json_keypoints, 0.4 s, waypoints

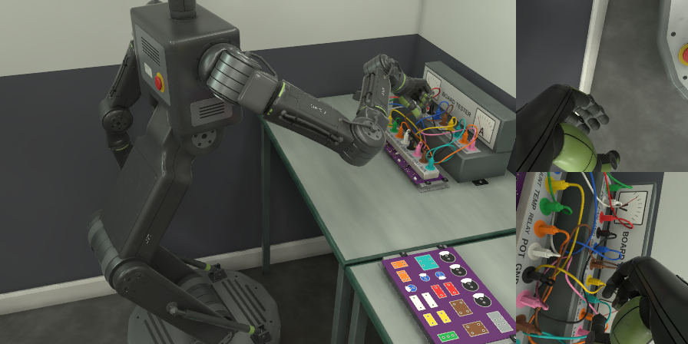R 637 -225 958, 38 -61 -70, 81 58 -7, 13, tips 18 27 106, 18 66 108, 6 44 75, -10 40 66, -22 39 60. L -161 304 439, -69 -32 -65, -40 -58 71, 36, tips 15 -21 124, 21 -72 126, 4 -73 125, -12 -73 122, -27 -75 109. Base. Camera -436 -1167 1668, 41 73 -55, 87 -49 -1
{"right": {"points": [592.4, -151.5, 1041.2, 624.2, -234.3, 958.8, 650.7, -215.3, 956.4], "thumb": [17.8, 27.2, 106.4], "index": [17.5, 66.0, 107.8], "middle": [6.3, 44.0, 74.8], "ring": [-10.1, 40.4, 66.1], "little": [-21.6, 38.6, 59.6]}, "left": {"points": [-78.7, 342.0, 517.1, -172.4, 287.3, 458.7, -150.1, 320.1, 419.1], "thumb": [15.3, -21.3, 124.5], "index": [21.0, -72.3, 125.6], "middle": [4.1, -72.5, 125.2], "ring": [-12.4, -73.0, 121.7], "little": [-27.2, -75.4, 109.2]}, "base": [0.0, 0.0, 0.000]}

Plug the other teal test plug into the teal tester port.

{"right": {"points": [520.3, -155.3, 1065.4, 539.4, -215.2, 961.9, 561.9, -191.0, 957.3], "thumb": [17.9, 26.7, 106.4], "index": [17.0, 66.7, 107.9], "middle": [6.2, 44.0, 74.7], "ring": [-10.1, 40.5, 66.0], "little": [-21.2, 39.0, 59.1]}, "left": {"points": [-78.5, 342.1, 517.0, -172.3, 287.2, 458.7, -149.7, 320.3, 418.7], "thumb": [15.4, -21.1, 124.5], "index": [21.0, -72.4, 125.7], "middle": [4.1, -73.2, 125.2], "ring": [-12.5, -72.9, 121.7], "little": [-27.2, -76.0, 109.5]}, "base": [-0.1, 0.0, 0.000]}
